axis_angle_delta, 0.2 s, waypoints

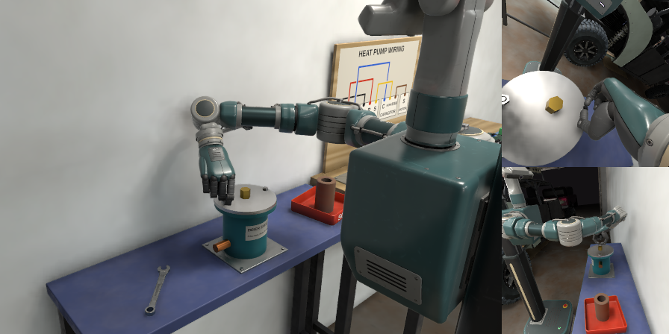R 510 -2 934, -5 2 -100, -90 42 5, 2, tips 18 34 106, 18 58 108, 7 45 63, -10 43 56, -22 42 51. Camera -198 606 1407, 66 -65 -38, -69 -72 2

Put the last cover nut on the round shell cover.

position: 0.1 -0.1 0.0; rotation: -0.04 0.04 -1.00 9.0; gripper: 0.0; thumb: 0.0 0.6 -0.2; index: 0.1 -0.7 -0.3; middle: 0.0 -0.1 0.0; ring: 0.0 -0.1 0.0; little: 0.0 0.0 0.0
